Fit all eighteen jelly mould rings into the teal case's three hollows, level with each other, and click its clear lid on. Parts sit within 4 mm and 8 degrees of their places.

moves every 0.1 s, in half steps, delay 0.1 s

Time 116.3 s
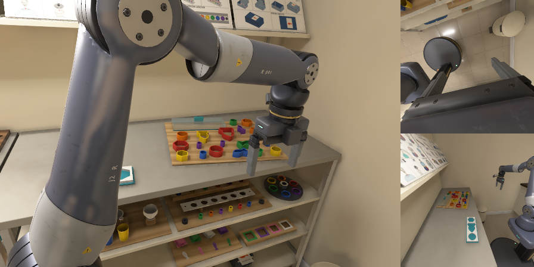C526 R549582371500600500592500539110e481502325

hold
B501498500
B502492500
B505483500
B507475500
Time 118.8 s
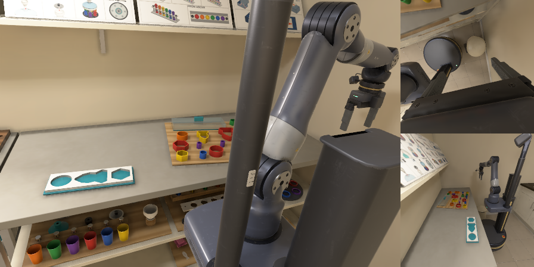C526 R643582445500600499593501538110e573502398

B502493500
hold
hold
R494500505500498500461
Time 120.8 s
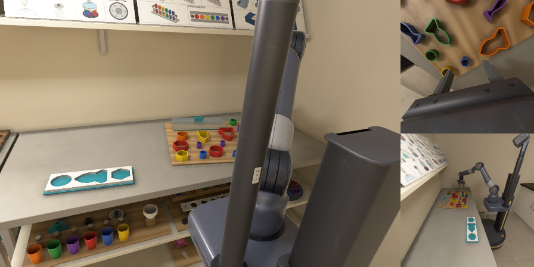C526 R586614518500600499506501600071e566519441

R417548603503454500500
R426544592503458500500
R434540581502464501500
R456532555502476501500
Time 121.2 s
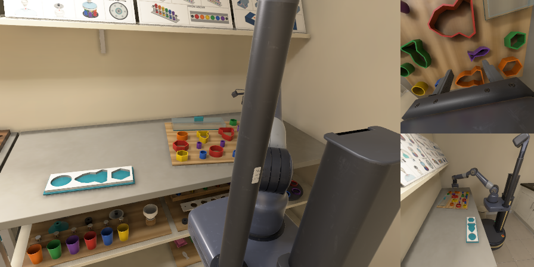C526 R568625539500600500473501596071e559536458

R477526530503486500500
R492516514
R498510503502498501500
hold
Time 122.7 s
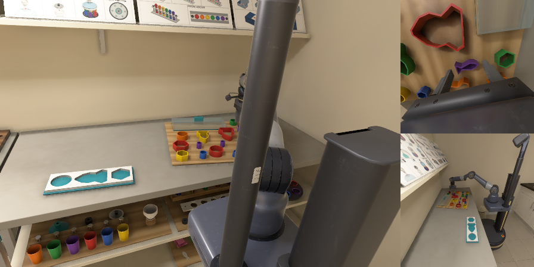C526 R564630545500600500464500593071e556546464

R501508498
R504516498500502500493
R504522498
R501522498
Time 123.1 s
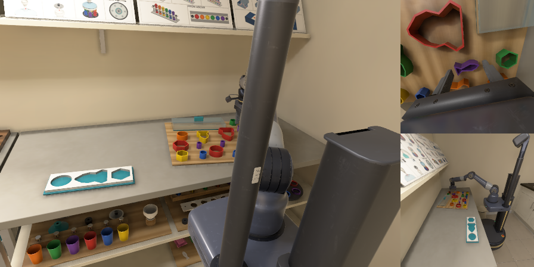C526 R564633545500600500465500594071e557547465

R500518497
R500510497
R501504498500500500480
hold
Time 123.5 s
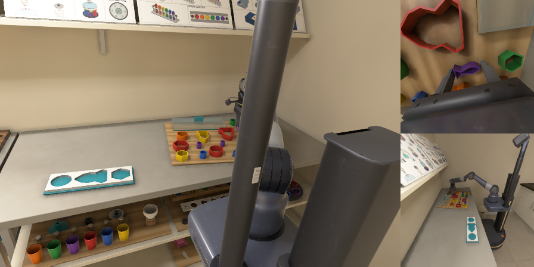C526 R564636545500600500465500594059e557549465

hold
R500496497
R498484496
R494470495500498500490
R480460483500494500500
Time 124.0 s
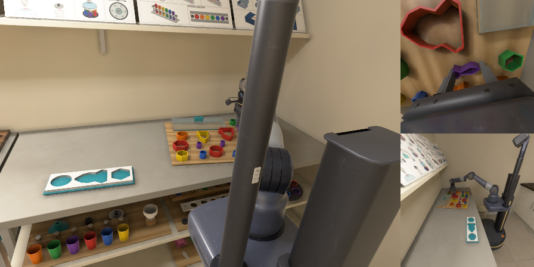C526 R564635545500600500465500594057e557549465

R463460467500490500500
R435470446500482500500
R411486428500474500500
R397496417500470500500
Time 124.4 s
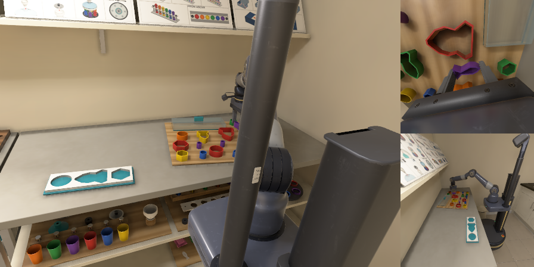C526 R556628539500600500457500590057e552538459

R390498410500468500500
R390500410499468502500
R389500408499468502500
R390498410499468502500
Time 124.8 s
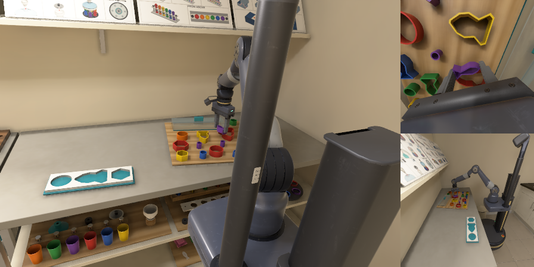C526 R532627520500600500437500578057e541524448

R390498410499468502500
R390500410499468502500
R390500410500468500500
R391498412500468500500
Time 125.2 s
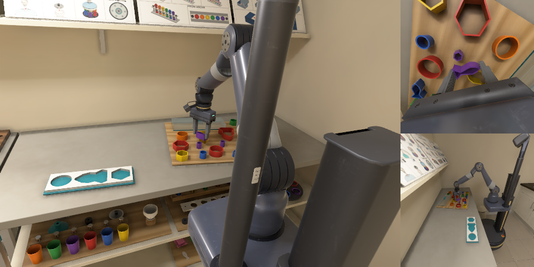C526 R508628501500600500420500560057e530517437

R391498412499468502500
R389498411499466502500
R392498411499468502500
R389498411499468502500
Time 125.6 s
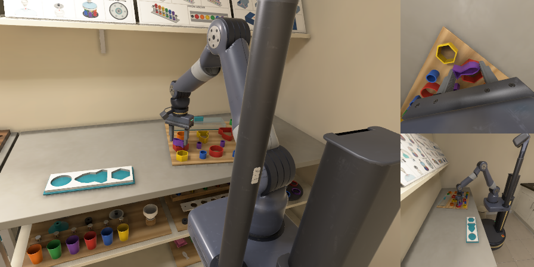C526 R484627482500600500408500539057e520514427

R389500411499468502500
R391500412499468502500
R389498411499468502500
R392498411499468502500
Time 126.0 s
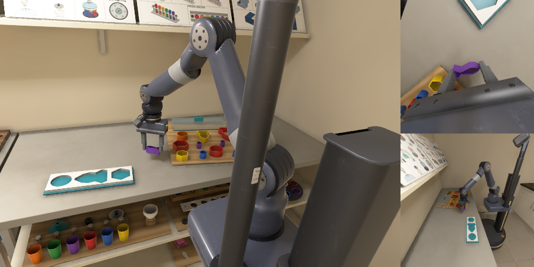C526 R460628462500600500401500515057e509514419

R389498411499468502500
R389498411499468502500
R394500415499468502500
R402502421499470502500
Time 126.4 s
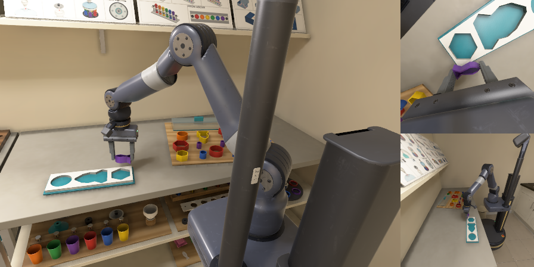C526 R435628443500600500400500491057e497519411

R418504433499476502500
R443508452500484503500
R469512474502490501500
R487512490
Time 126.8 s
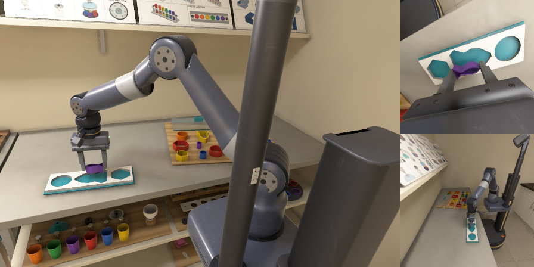C526 R418629428500600500404500473057e487526405

R497508498
R502504501499500502500
hold
hold
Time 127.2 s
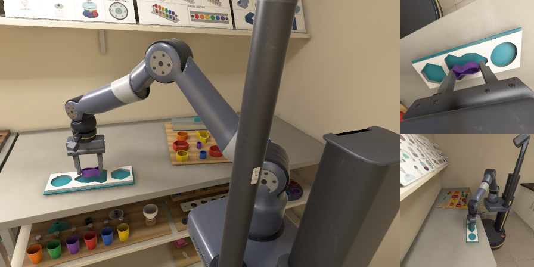C526 R415631427500600500404500471057e485528404

hold
hold
hold
R503498502
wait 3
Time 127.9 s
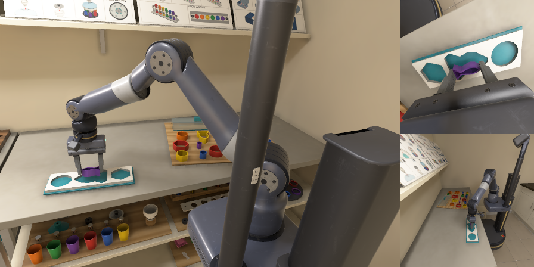C526 R416631427499600500404499471057e485528404

R503500500
R503502500501500498500
R503504500
R503506500
R503508500
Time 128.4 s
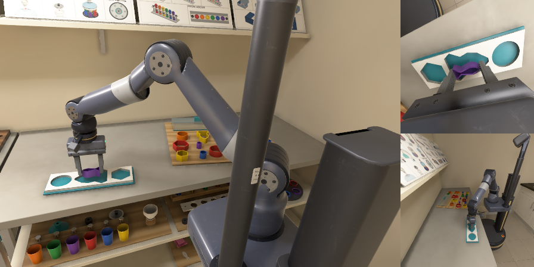C526 R416632427500600500404500471057e484528404

R503508500
R503508500
R503508500
R503508500
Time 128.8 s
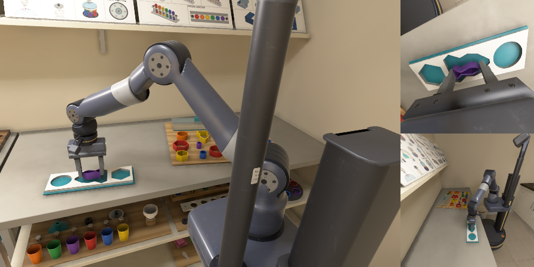C526 R416634428500600500404500471057e484529405

R501508498
R500506500
hold
hold
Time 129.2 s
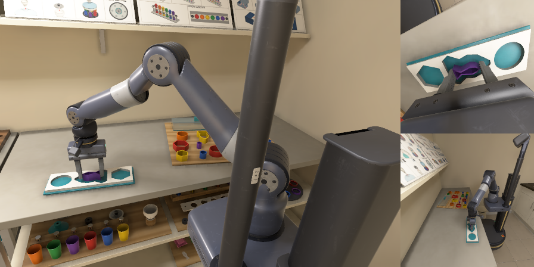C526 R416636427500600500404500471057e483530405

R503502500500500500510
R503502500500500500509
hold
hold
R503494500
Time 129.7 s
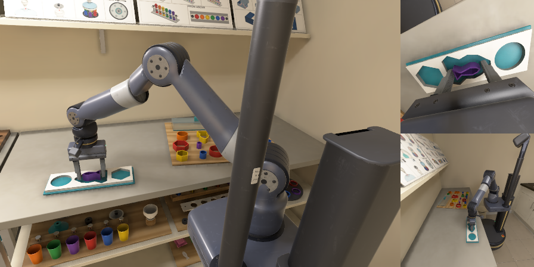C526 R416636427500600500404500471066e483530405

R503482500
R503468500
R510460503500502500500
R521458508500506500500
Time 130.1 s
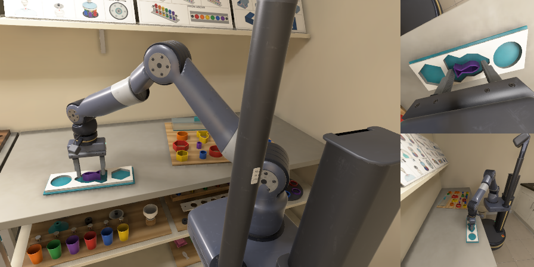C526 R416633427500600500404500471066e484528404

R547470518500512500500
R577486528500518500475
R603496540500526500500
R619498548500532500500
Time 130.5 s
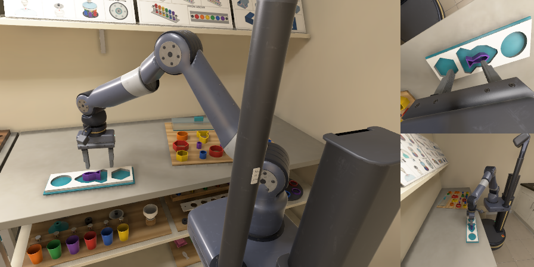C526 R425627431500600500402500479061e492521405

R625500550500534500500
R630500550501534498500
R630498550501532498500
R630498550500532500500
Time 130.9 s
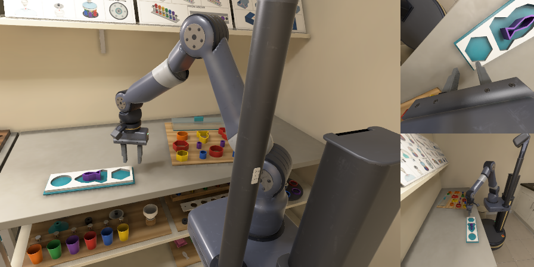C526 R452627442500600500400500503041e507512409

R631500552500534500500
R631500552501534498500
R629498552501534498500
R630498553501534498500
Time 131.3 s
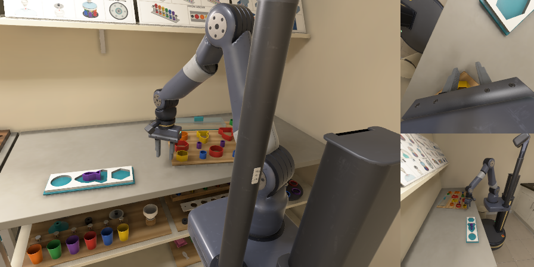C526 R480627453499600500404499528041e521506412

R630498553501534498500
R630500553500532497500
R629500552500532497500
R629500552501534498500
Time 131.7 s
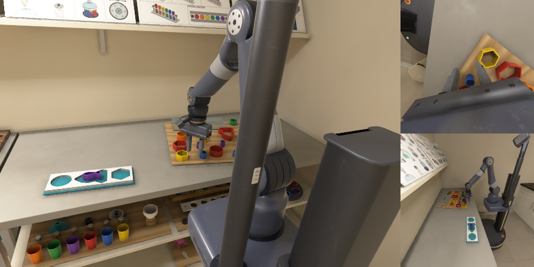C526 R508627464499600500414500552041e533504415

R630498553501534498500
R626498552501532498500
R617502548501530498500
R600506540500526497500
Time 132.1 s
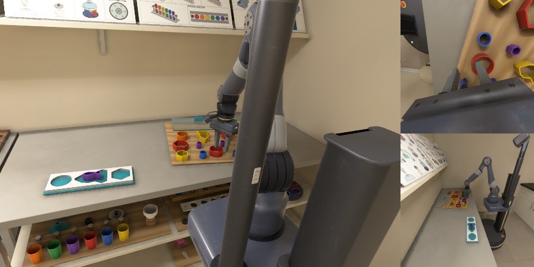C526 R535627475499600500430499571041e544504419

R568510529500516497500
R540512517501510498500
R518512509
R506510505
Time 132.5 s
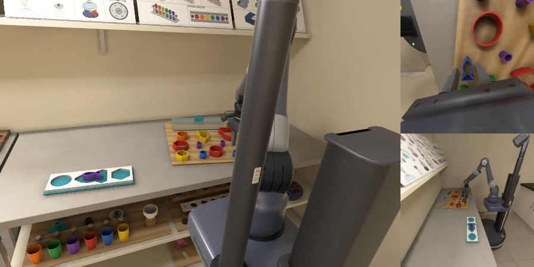C526 R551629481500600500441500581041e550507425

hold
hold
hold
hold
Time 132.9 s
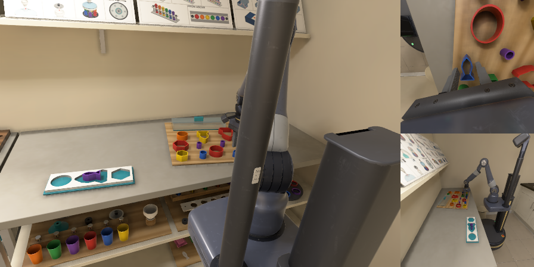C526 R551630482500600500441500581041e550507426

R500500497
hold
R498500499
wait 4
R498498499
R496498499500498500500
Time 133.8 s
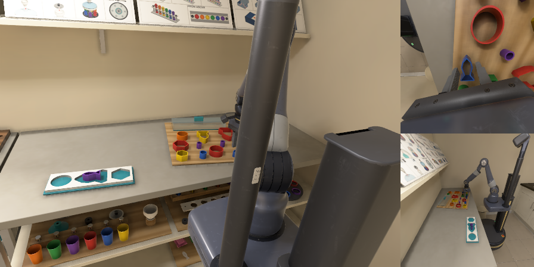C526 R551630482500600500441500581041e550507426

R493500500
R496500499
hold
hold
R505508496
